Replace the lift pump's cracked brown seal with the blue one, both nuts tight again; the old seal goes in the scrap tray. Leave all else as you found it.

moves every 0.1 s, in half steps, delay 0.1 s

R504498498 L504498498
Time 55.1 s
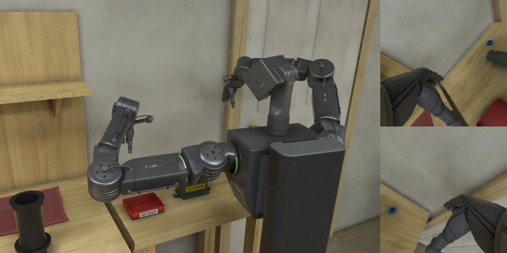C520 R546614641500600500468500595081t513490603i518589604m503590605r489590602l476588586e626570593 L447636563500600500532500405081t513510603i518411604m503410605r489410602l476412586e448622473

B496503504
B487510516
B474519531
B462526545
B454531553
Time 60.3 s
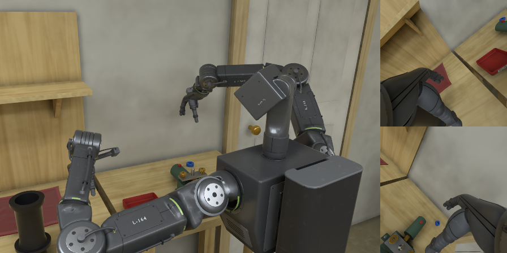C520 R503614590500600500444500583081t513489603i520589604m505590605r491534555l482533551e593570565 L429639493505600503554500416081t513511603i520411604m505410605r492466556l482467550e451625404

L510510528505506493500e489512517
L511508530506506495500e490508519
L513510534504508495500e487508523
L513508534504508495500e486504525
L512508536504508495500e485502528
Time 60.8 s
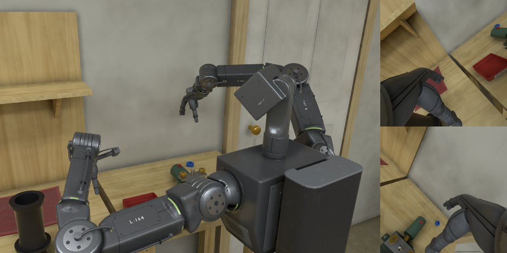C520 R503614590500600500444500583081t513489603i520589604m505590605r491534555l482533551e593570565 L431641500510599506550500413081t513511603i520411604m505410605r492466556l482467550e449627408

L512506536503508496500e485500524
L515504537504508498500e485496528
L515504537502510499500e485494531
L514502535e486490525
L511502533501508502500e486488530
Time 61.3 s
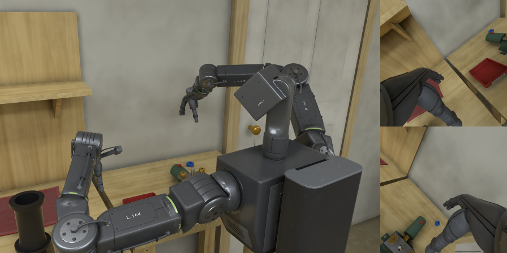C520 R503614590500600500444500583081t513489603i520589604m505590605r491534555l482533551e593570565 L433642507512599507545501411081t513511603i520411604m505410605r492466556l482467550e446627413

L510500531499508503500e486484525
L508500528e487482527
Re498504501 L504498525497506504500e489478522
L502498521497504504500e490478519
Re498502501 L498496517498504505500e492474515
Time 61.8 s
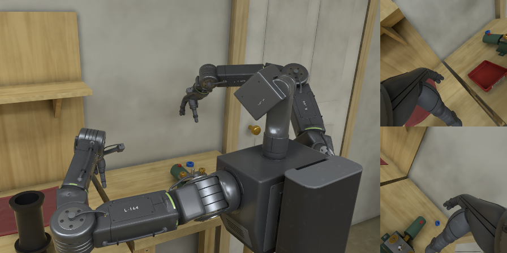C520 R503614590500600500444500583081t513489603i520589604m505590605r491534555l482533551e593570565 L434643514511599505540500408081t513511603i520411604m505410605r492466556l482467550e443624418

Re498502501 L496496514498502505500e495474512
Re496504502 L493496508497500506500e496472509
Re498502501 L489496506497498506500e497472508
L488496502497498506500e500474504
Re497498499 L484494499497496506500e501474502
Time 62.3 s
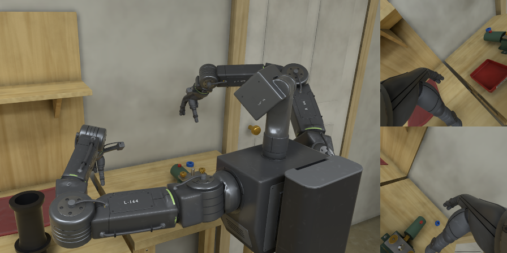C520 R503614590500600500444500583081t513489603i520589604m505590605r491534555l482533551e593570565 L432642516507600503539500408081t513511603i520411604m505410605r492466556l482467550e442618420

L484494495497496506500e503476501
L482494491497494506500e504476495
L481496490497494506500e504476495
L481496490498494505500e504478495
L481496490498494505500e504480495
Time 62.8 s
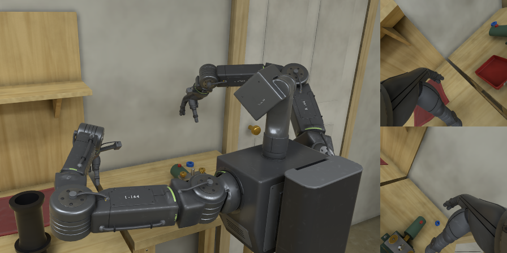C520 R503614590500600500444500583081t513489603i520589604m505590605r491534555l482533551e593570565 L427642515503600501542500409081t513511603i520411604m505410605r492466556l482467550e443613420

L483496489e503488494
L485496488499494503500e504486495
L486496487499494503500e503492496
L487496489e503492496
L490496489499496503500e503492496
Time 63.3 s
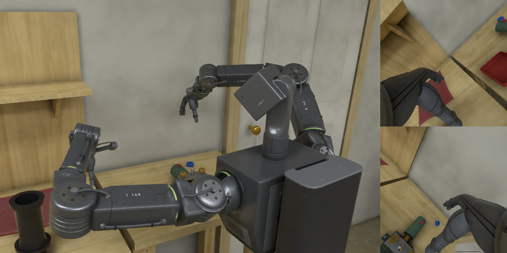C520 R503614590500600500444500583081t513489603i520589604m505590605r491534555l482533551e593570565 L423641513501600501546500411081t513511603i520411604m505410605r492466556l482467550e444610418

L494496492e502492499
L496498493e502492499
L498498496
hold
hold
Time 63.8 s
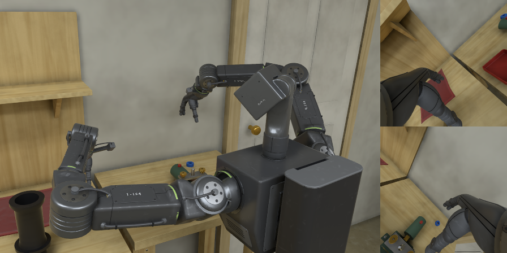C520 R503614590500600500444500583081t513489603i520589604m505590605r491534555l482533551e593570565 L422641511500600500547500412081t513511603i520411604m505410605r492466556l482467550e444609417

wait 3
L506498499
L506496499
hold
hold
L504498498
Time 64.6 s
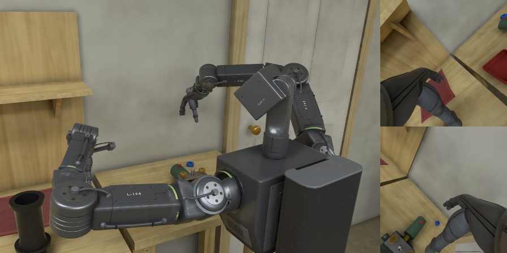C520 R503614590500600500444500583081t513489603i520589604m505590605r491534555l482533551e593570565 L422641511500600500547500412081t513511603i520411604m505410605r492466556l482467550e444609417

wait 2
R501524493500496500500t500505501i500492501m500495500
R500552487500492500500t500510501i500487501m500489500
R497588477500486500500t500511501i500486501m500488500
R496612471500482500500t500513500i500489500m500488500
R493630465500478500500t500512500i500495500m500488500
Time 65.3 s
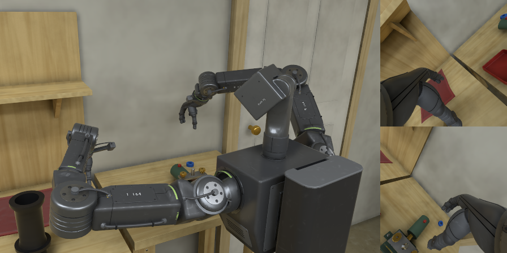C520 R502623588501600500440500580064t513500605i520575606m505578605r491534555l482533551e593572567 L422641511500600500547500412081t513511603i520411604m505410605r492466556l482467550e444609417

R494636463500476500500t500505500i500496500m500495500
R494638463498474501500t500505500i500496500m500495500e480548526
R494638463498474501500t500504500i500498500m500499500l500500499
R493634465499478503500t500514499i500494500m500494499r500500498l500500498
R495626469501482502500t500501500i500499500m500499500r501500500l501500500
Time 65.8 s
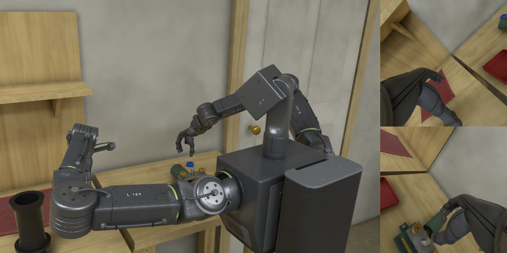C520 R500648581501600500429501570047t513510605i520569606m505569605r491534555l482533550e589581572 L422641511500600500547500412081t513511603i520411604m505410605r492466556l482467550e444609417

R498602479m500499500r500500501
R500574487500494500500r500500501l500500501
R502542495
R503520496
hold
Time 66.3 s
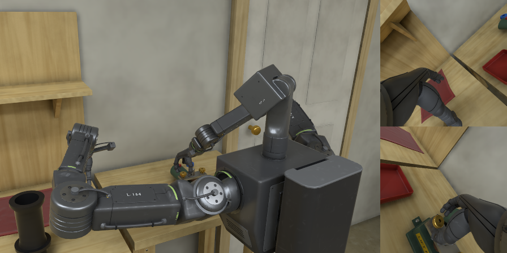C520 R499669577501600500423500564044t513511605i520567606m505567605r492534556l482533550e584590576 L422641511500600500547500412081t513511603i520411604m505410605r492466556l482467550e444610417

hold
hold
hold
hold
R504496500
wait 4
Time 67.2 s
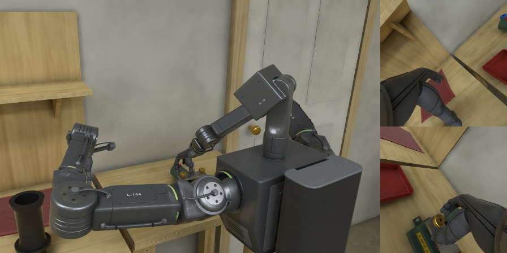C520 R499669577500600500423500564044t513511605i520567606m505567605r492534556l482533550e584591576 L422641511500600500547500412081t513511603i520411604m505410605r492466556l482467550e444610417

R524498515
R543498522
R558498508e558516517
R554500483
R526500464
R494500458
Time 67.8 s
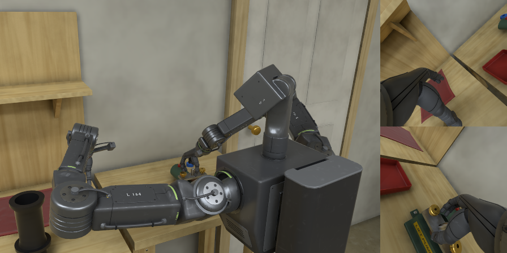C520 R507669578500600500423500564044t513511605i520567606m505567605r492534556l482533550e592592578 L422641511500600500547500412081t513511603i520411604m505410605r492466556l482467550e444609417

R470500457
R461500451
R461498451
R463498460498496501500i504489500 L501498493500498500500
R471498497i502487499
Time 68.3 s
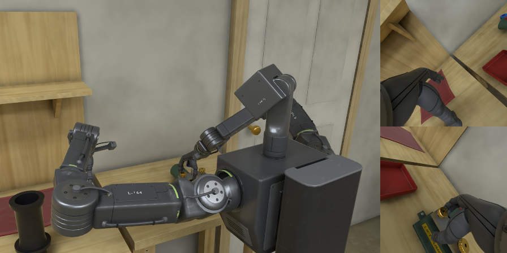C520 R503669572500600501424500565053t513511605i519577605m502575606r492534556l482533550e587592577 L422641512500600500547500412081t513511603i520411604m505410605r492466556l482467550e444610417

R484498542i501495500m502486499
R517498570i500501500m501490499
R548500570m500494499
R561500531m499500500
R557498488m499503500e542492503
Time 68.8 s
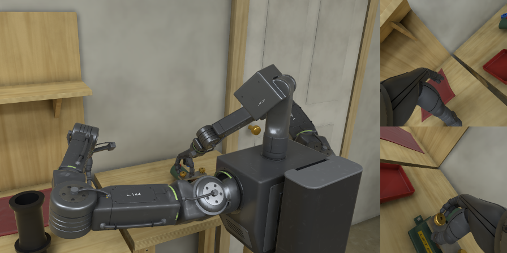C520 R500669576500600500423500564042t513511605i520566605m506565605r492534556l482533550e588594578 L422641511500600500548500412081t513511603i520411604m505410605r492466556l482467550e444609417

R524498460
R493496456m500502500
R470500457
R461500452i502499500
R458498450i505497501
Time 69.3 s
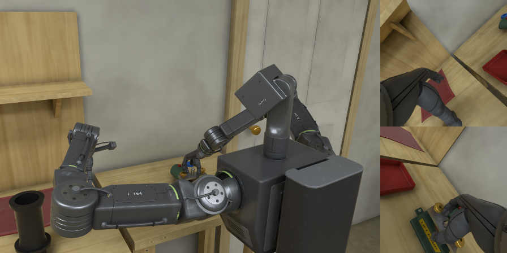C520 R507669575500600500424500565045t513511605i515570605m505567605r492534556l482533550e591593578 L422641512500600500548500412081t513511603i520411604m505410605r492466556l482467550e444609417

R462498459i506490501
R470498495i503487501
R486498541i501495500m502487500
R517498570i499500500m501490499
R548500570m501494499
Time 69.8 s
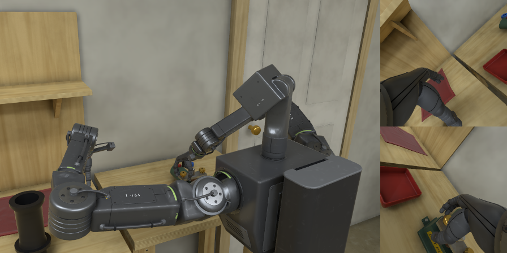C520 R499668571500600500423500564044t513511605i521565606m505569605r492534556l482533550e584593577 L422641510500600500548500412081t513511603i520411604m505410605r492466556l482467550e444610417

R561500531i499502500m501500500
R555498489m500503501e542492503
R525498462
R493498456m499502500
R470500457
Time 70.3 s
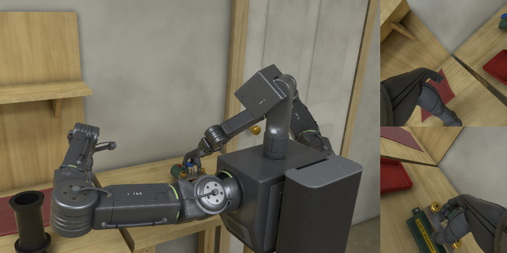C520 R508668577500600500423500564044t513511605i520567606m506567606r492534556l482533550e594593578 L422641511500600500548500412081t513511603i520411604m505410605r492466556l482467550e444609417

R461500451
R460498449
R462498459i504489500
R471498497i502488499m502491499
R485498544i501495499m502486499
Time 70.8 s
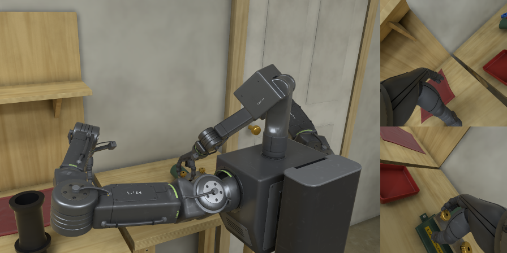C520 R501669570500600500424500565051t513511605i519570606m503579606r492534556l482533550e585593577 L422641512500600500548500412081t513511603i520411604m505410605r492466556l482467550e444610417

R518500572i501500500m501490499
R548500570i500502501m501494499
R561500529m501500500e557496509
R554498487m500503500
R524498460i500501500m499504501
